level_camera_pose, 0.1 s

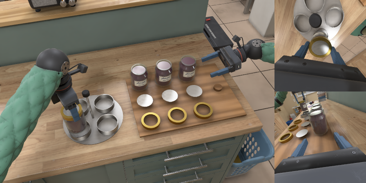R 275 764 800, -95 26 -20, -21 0 98, 90. L -254 673 516, 0 100 0, 56 0 -83, 71. Camera 811, -3 75 66, 100 5 0
R569691450405526480479500598090 L437668379500600500556500417071

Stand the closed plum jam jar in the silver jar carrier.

R569691450405525480479500598090 L437668379500600500556500417060
